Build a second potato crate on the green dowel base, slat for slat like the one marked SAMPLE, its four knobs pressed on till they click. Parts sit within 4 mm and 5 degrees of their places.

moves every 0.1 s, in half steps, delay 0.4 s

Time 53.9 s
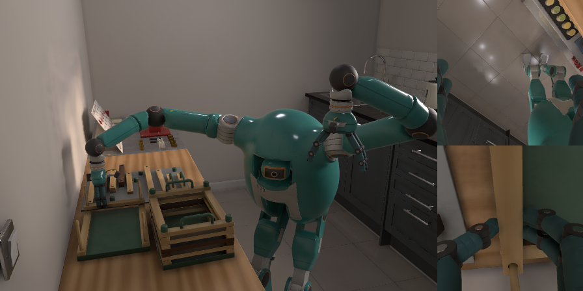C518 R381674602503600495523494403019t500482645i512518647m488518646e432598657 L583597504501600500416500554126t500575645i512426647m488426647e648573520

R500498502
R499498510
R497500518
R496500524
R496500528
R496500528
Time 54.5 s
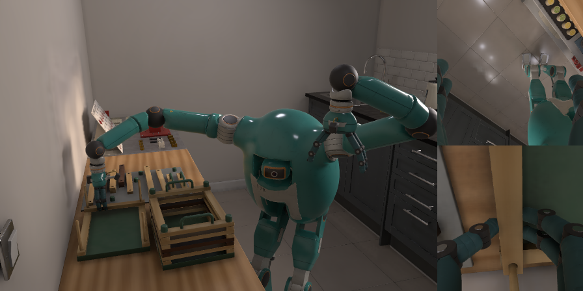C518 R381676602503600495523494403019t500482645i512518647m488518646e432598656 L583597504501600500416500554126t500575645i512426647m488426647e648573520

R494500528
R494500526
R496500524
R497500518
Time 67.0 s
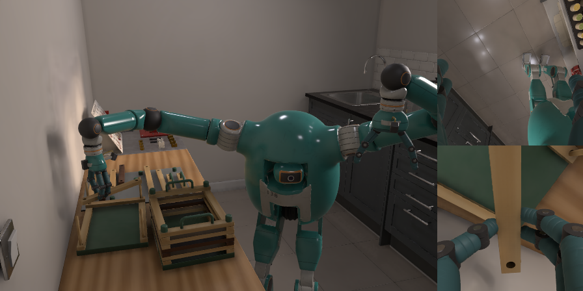C518 R396642555503600499570497429019t500480645i512517646m488516646e433592621 L618597504501600500405500531126t500575645i512426647m488426647e676573536

R499508460498538500500t500528487
R499510462500536500500
R501514466500534500500
R500510478500520500500
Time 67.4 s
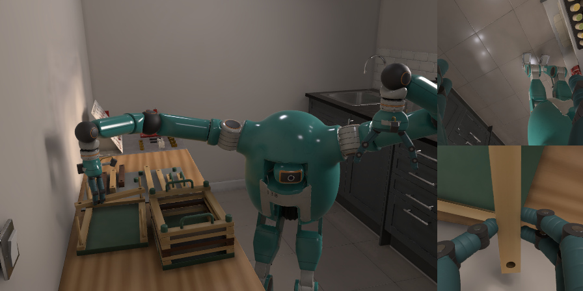C518 R396643547503600498547497412019t500480645i512517646m488516646e433593613 L618597504501600500405500531126t500575645i512426647m488426647e676573536

hold
hold
hold
hold
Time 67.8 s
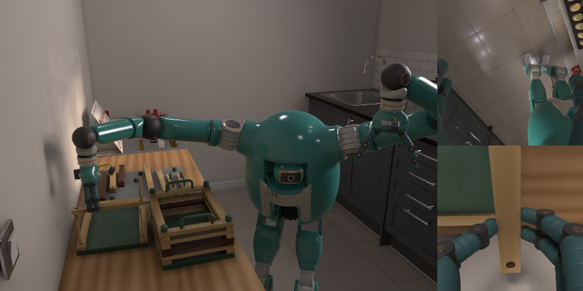C518 R396645539503600497523496403019t500480645i512517646m488516646e434595605 L618597504501600500405500531126t500575645i512426647m488426647e676573536

R500500500500502500500
R500504502
R498510504498502500500
R498514504
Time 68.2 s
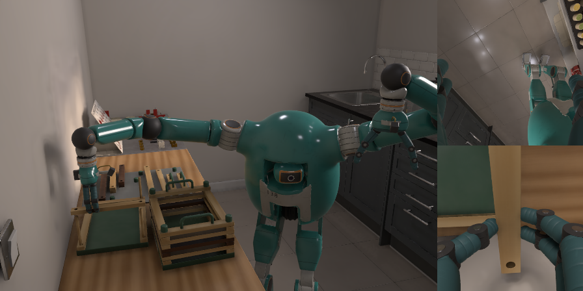C518 R396645538502600497523496403019t500480645i512517646m488516646e435595603 L618597505500600500405500531126t500575645i512426647m488426647e676573536

R498516504
R500524500
R502538500
R502558500
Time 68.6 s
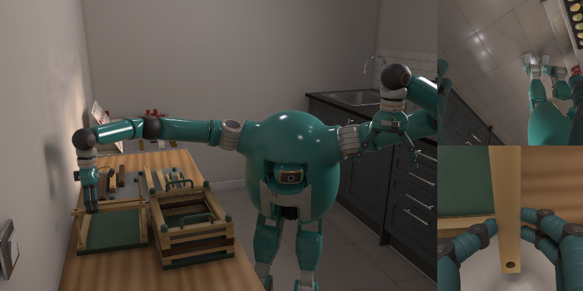C518 R396647539502600496521495402019t500480645i512517646m488516646e434596604 L618597504500600500405500531126t500575645i512426647m488426647e676573536

R500572500
R500580498
R500580498
R500568500e498518498
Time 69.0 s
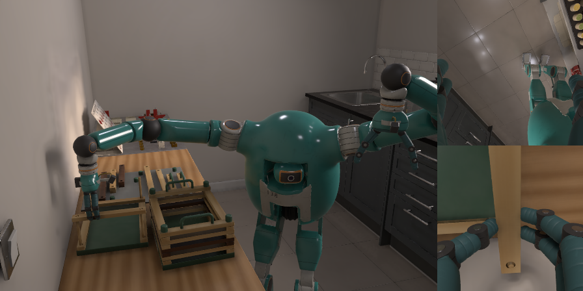C518 R396654539502600496521496402019t500480645i512517646m488516646e434598606 L618597504500600500405500531126t500575645i512426647m488426647e676573536

R500548500
R500526500
hold
hold
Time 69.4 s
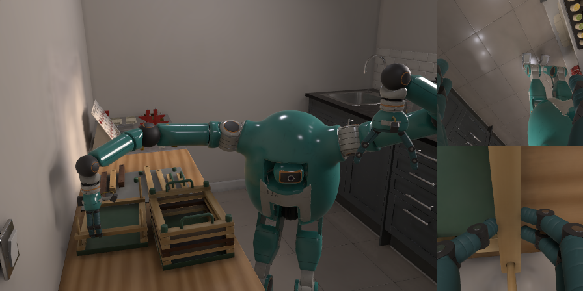C518 R396671539502600496521496402019t500480645i512517646m488516646e433604606 L618597504500600500405500531126t500575645i512426647m488426647e676573536

hold
hold
R508500505
R515500507
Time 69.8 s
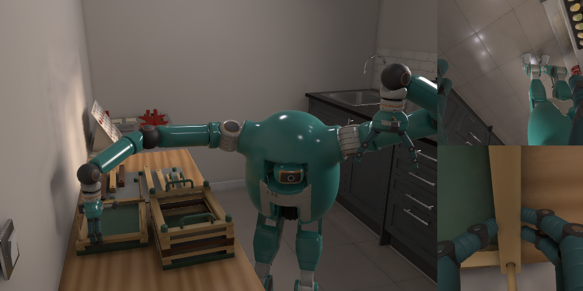C518 R395676539502600496521496402019t500480645i512517646m488516646e433606605 L618597504500600500405500531126t500575645i512426647m488426647e676573536

R513500507
R508500505
hold
hold
hold
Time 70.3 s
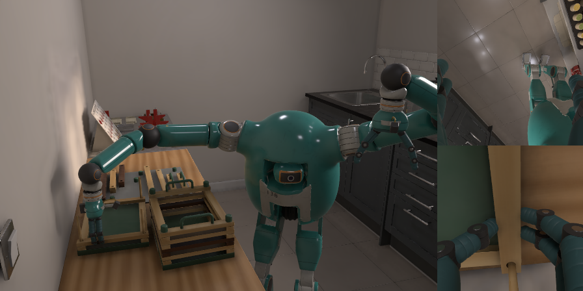C518 R397676539502600496521495402019t500480645i512517646m488516646e433605607 L617597504501600500405500531126t500575645i512426647m488426647e676573536

Rt500515495i500488495m500487495
Rt500499500i500499500m500499500
Rt500499500i500501500m500501500
Rt500497500i500502500m500502500
Rt500497500i500503500m500503500
Ri500503500m500503500
Rt500499500
Rt500501500i500503500m500504500
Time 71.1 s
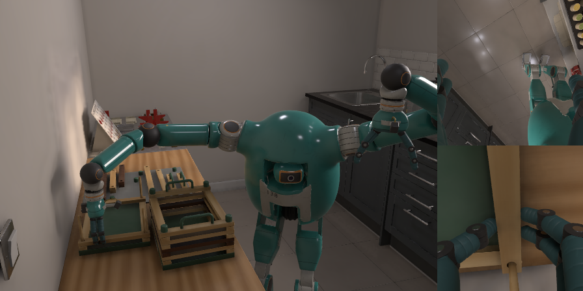C518 R397676540502600495522495403022t500478645i512518646m488518647e432605607 L618597504501600500405500531126t500575645i512426647m488426647e676573536

Rt500501500i500503500
Rt500499500
R500484504500502500500
R501454514500506500500
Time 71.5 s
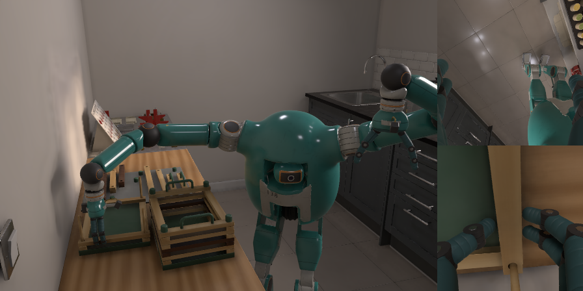C518 R398676540502600496521495402029t500475645i512521647m488521647e432605607 L618597504501600500405500531126t500575645i512426647m488426647e676573536

R501442536500514502500
R505454569502526502500
R505472591502534500500
R504488599502536498500
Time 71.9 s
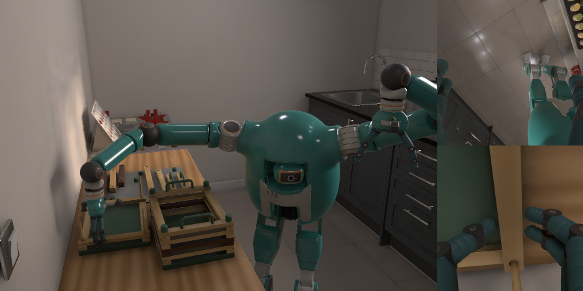C518 R398675540502600496521496402032t500475645i512524647m488524647e432604608 L618597504501600500405500531126t500575645i512426647m488426647e676573536

R506496599502536498500
R506498597504538498500
R502498596504538498500
R498498596502538498500
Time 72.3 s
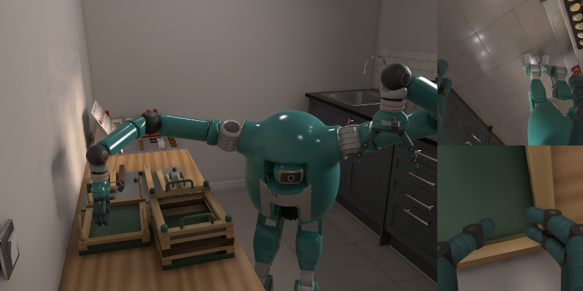C518 R398664556500600496500496400032t500475645i512524647m488524647e432596622 L618597505500600500405500531126t500575645i512426647m488426647e676573536

R492498596502538498500e527470562
R489498593502536498500
R483498591500536500500
R477498592502538500500
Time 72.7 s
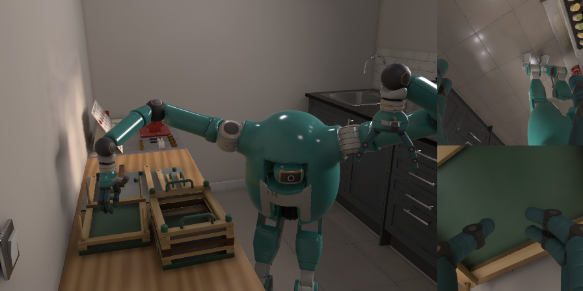C518 R399664575500600498476498403032t500474645i512524647m488524647e436588639 L618597504500600500405500531126t500575645i512426647m488426647e676573536

R471496590500538500500
R467498588500536500500
R461498587500536500500
R455498587500538500500
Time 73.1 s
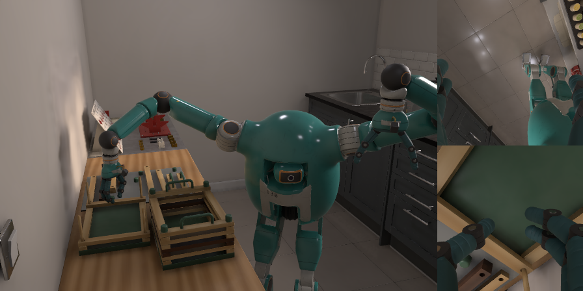C518 R395664598499600499446499416032t500474645i512524647m488524647e442581652 L618597504500600500405500531126t500575645i512426647m488426647e676573536

R451498584500538500500
R447498584500538500500
R447498584500536502500
R447498584502536502500
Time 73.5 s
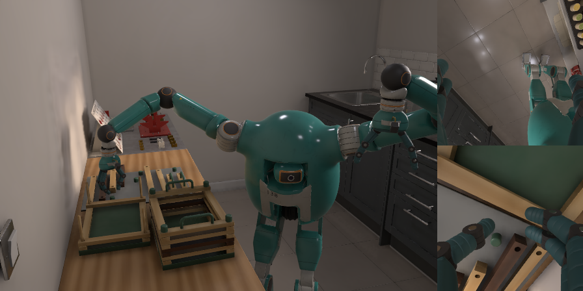C518 R387663618499600499425499434032t500474645i512524647m488524647e446578658 L618597504500600500405500531126t500575645i512426647m488426647e676573536

R452506578502534502500
R458518569500530500500
R470518546500522500500
R484508519
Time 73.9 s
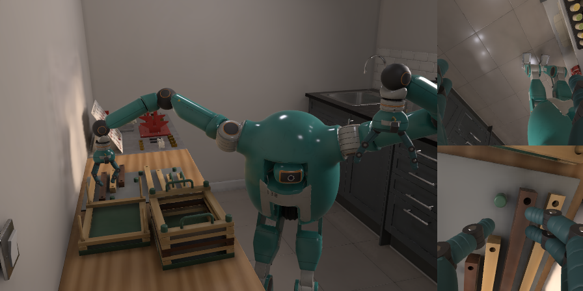C518 R376663636499600499410498457032t500474645i512524647m488524647e445579658 L618597504500600500405500531126t500575645i512426647m488426647e676573536

hold
R502500502
hold
R498514500500500502500
